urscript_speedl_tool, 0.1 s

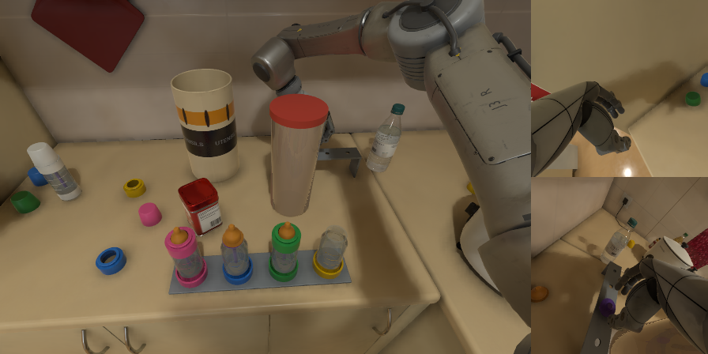R 123 405 612, 0 100 0, 99 0 -12, 48, tips 13 18 134, 26 83 135, 6 82 135, -11 43 71. L -589 263 245, 0 100 0, 100 0 -4, 46, tips 13 -19 134, 26 -81 135, 7 -81 135, -11 -44 71. Base. Head -13 42. Camera 545, 0 67 74, 100 0 0

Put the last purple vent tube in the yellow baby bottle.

speedl(in_tool([0.001, 0.003, 0.089, 0.00, 0.00, 0.00]), a=5) # right
rq_move(136) # right
set_thumb([0.000, 0.000, 0.000]) # right
set_index([0.000, 0.000, 0.000]) # right
set_middle([0.000, 0.000, 0.000]) # right
set_ring([0.000, 0.000, 0.000]) # right
speedl(in_tool([0.000, 0.000, 0.000, 0.00, 0.00, 0.00]), a=5) # left
rq_move(142) # left
set_thumb([0.000, 0.000, 0.000]) # left
set_index([0.000, 0.000, 0.000]) # left
set_middle([0.000, 0.000, 0.000]) # left
set_ring([0.000, 0.000, 0.000]) # left
set_base([0.000, 0.000, 0.00])
set_head([0.00, 0.00])
